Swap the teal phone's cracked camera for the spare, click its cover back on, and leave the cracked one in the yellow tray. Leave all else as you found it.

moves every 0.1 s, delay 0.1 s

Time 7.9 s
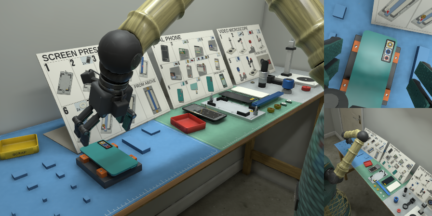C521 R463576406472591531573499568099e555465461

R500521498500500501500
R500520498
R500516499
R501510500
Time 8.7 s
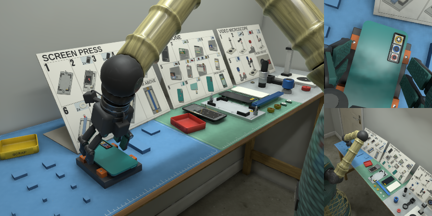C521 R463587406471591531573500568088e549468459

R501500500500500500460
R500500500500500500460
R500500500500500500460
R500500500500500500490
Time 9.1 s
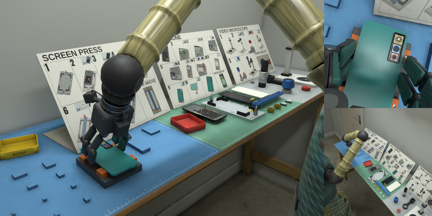C521 R463587406471591530573500568077e549468459

R500500500500500500490
R500500500500500500490
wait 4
R500498500
R500496500
R500493500
R500491500
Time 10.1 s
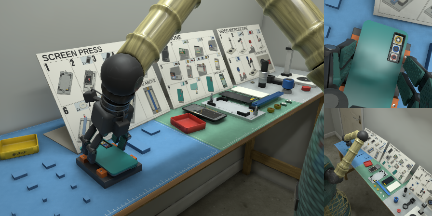C521 R463586406471591530573500568077e550468460

R502491504
R506490509
R511493517
R515498525
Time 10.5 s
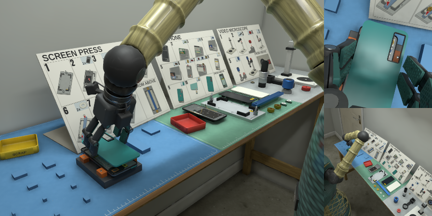C521 R465582409471591530573500569077e553466461

R518501530
R520500532
R521499532
R520501531
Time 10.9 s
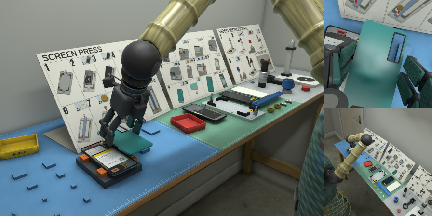C521 R473582422471591530573501569077e564467471

R516508527
R512516519
R506520510
R502519503e490509504
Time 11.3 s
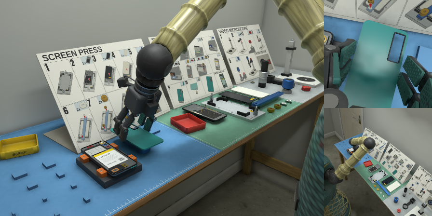C521 R479587432471591530573501569077e573469479

R500515499
R500510499
R500506499
R500503500
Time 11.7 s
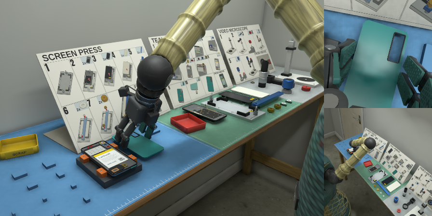C521 R479593433471591530573500568077e570472480

R500501500
hold
hold
R500500500500500500510
hold
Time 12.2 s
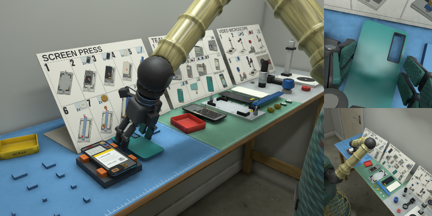C521 R479593433471591530573500568077e569473481

hold
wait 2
R500499499
R500495499
R500490499
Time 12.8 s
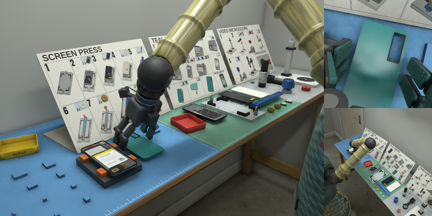C521 R479593433471591530573500568087e569473481

R500483500
R500477500
R494475497
R482475492
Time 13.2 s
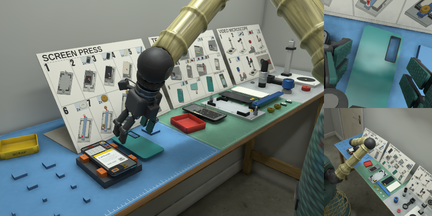C521 R479585432471591530573500568087e574469480

R470482488
R462492484
R461498484
R467499486
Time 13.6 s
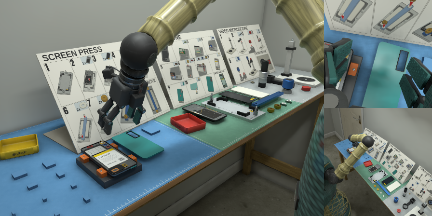C521 R468579428472591530573500568087e567468474

R476499489
R483499493
R490500496
R496500498
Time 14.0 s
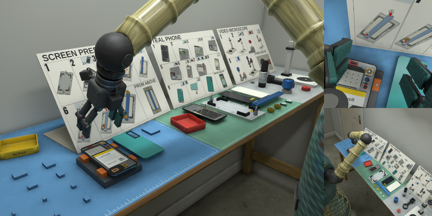C521 R456578423472591530573500568087e557469469

hold
hold
hold
R500503501500500500460
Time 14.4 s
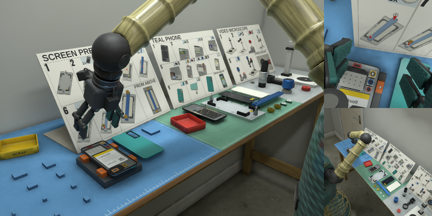C521 R455578422471591530573500568087e556469468

R500506500500500500460
R500507500500500500460
R500507500500500500460
R500507499500500500476
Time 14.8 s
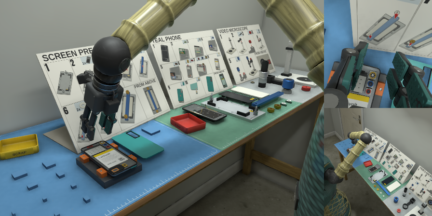C521 R455581423471591530573500568040e556470468

R500507499
R500506499
R500505500
R500504500
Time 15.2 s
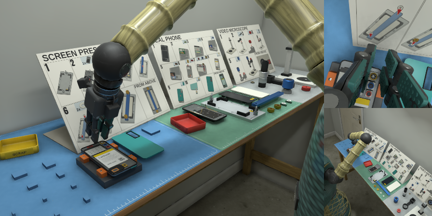C521 R455584423471591530573500568019e554471468

R500503500
R501502499
R501502499
hold
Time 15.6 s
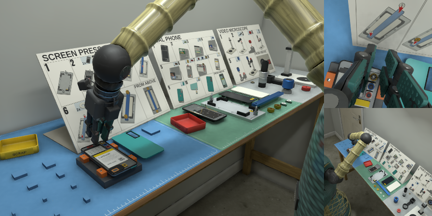C521 R455585423471591530573500568019e554471468

hold
R500501500500500500493
hold
R500501499500500500500
hold
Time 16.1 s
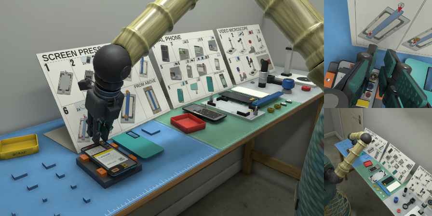C521 R455585423471591530573500568015e554471468

hold
hold
R500499500
R500497500
R500493499
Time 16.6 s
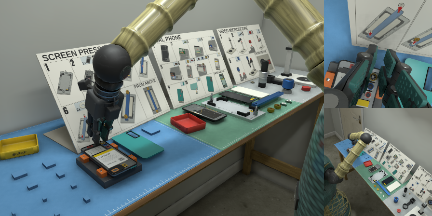C521 R455585423471591531573500568014e554471468

R499490499
R496488496500499500500
R492488491500497500500
R484492482501494501500
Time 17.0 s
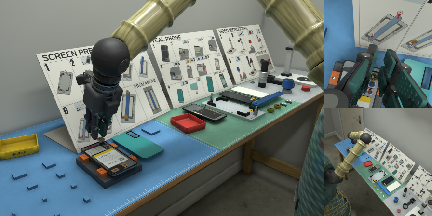C521 R454580421471591530571500570014e554470467

R475497473501490502500
R467500468501487502500
R462500470502487502500
R457500481501489502500
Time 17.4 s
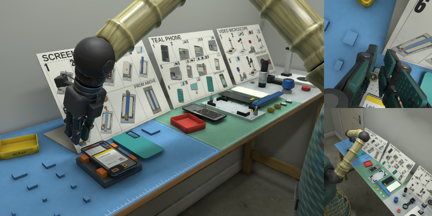C521 R443579410465590527561500580014e548471462

R453500494501492501500
R453500509500496501500
R454500519
R456500524
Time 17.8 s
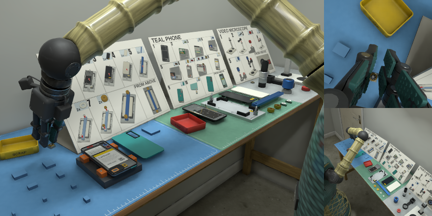C521 R423579409462589524553500585014e536478457

R456500526
R456499526
R459500525
R466503521
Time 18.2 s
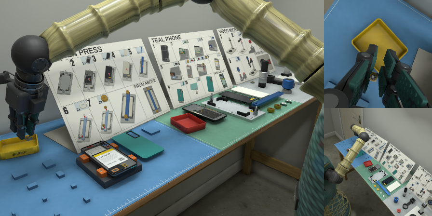C521 R404579420462589524553500585014e528488458

R473506516
R485509509
R495511504
R500508501
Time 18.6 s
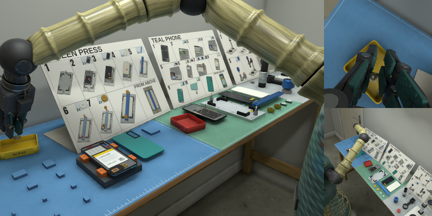C521 R394582425462589524553500585014e522495457

hold
hold
hold
R503503500
R506507500
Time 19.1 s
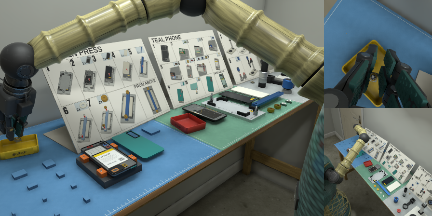C521 R394584425461589524553500585014e522496457

R505511500
R503513500
R501513500
R500510500
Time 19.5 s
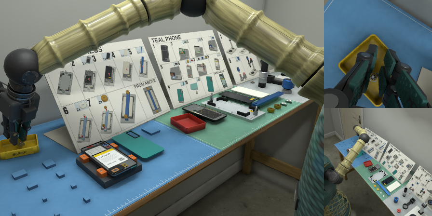C521 R396588425461589524553500585014e522497458

R500506500
R501504499
hold
hold
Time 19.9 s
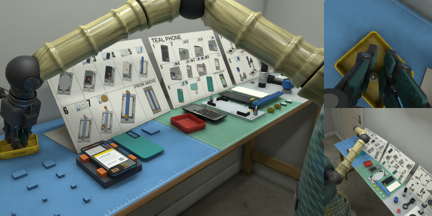C521 R396591425461589524553500585014e521498458

R500501500
hold
R500501500500500500512
hold
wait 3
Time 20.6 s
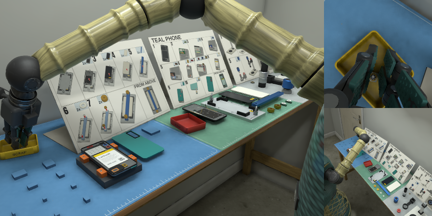C521 R396591425461589524553500585015e521498458

hold
hold
Re500488488
Re500477475
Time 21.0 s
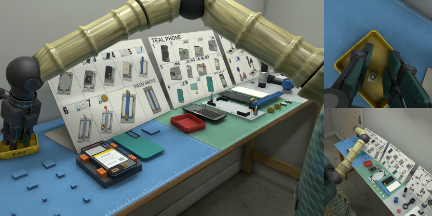C521 R396592425461589524553500585026e521498458

Re499474469
Re499475468
Re499477467
Re499480467
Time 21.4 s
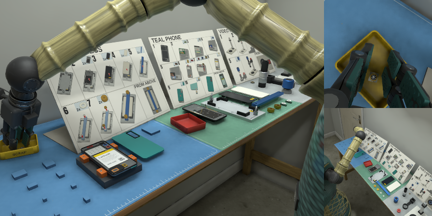C521 R396592425461589524553500585026e521488446

Re498483466
Re498485466
R500499500e498487467
Re498490470
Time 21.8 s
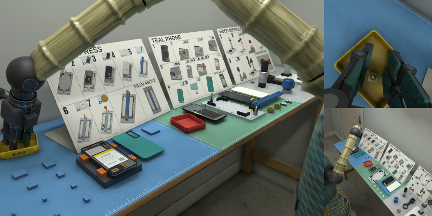C521 R396592425461589524553500585026e520480431

R500498500
R500497500
R500493501e502498505
R501487499e505496505
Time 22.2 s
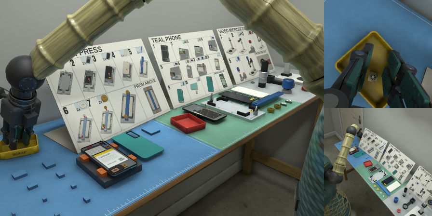C521 R396591425461589524553500585026e520477424

R502480498
R506477495
R518482488500501499500
R531490479500502499500
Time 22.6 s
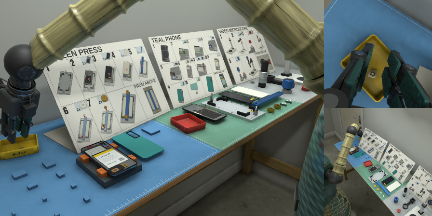C521 R397583424461589524553500585026e524474425

R539493472499503499500
R543494469499503499500e523471476
R545495469499503498500e524472474
R545495470499503498500e525474476
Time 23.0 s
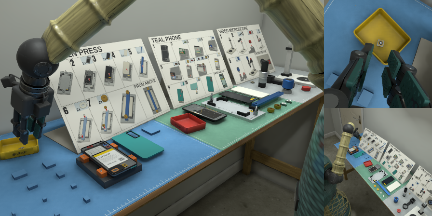C521 R413580414463589525556501583026e533462417

R548494475499503498500e528475482
R551494485499503498500e531476487
R551495501499504498500e533478495
R549496515499504498500e533480502
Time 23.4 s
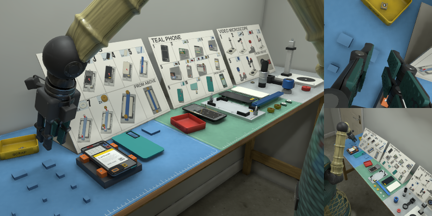C521 R434578404465590526559500580026e545451408

R545497528499504499500e531482510
R541498535500504499500e530485515
R539498539500504499500e529488517
R538498539500504499500
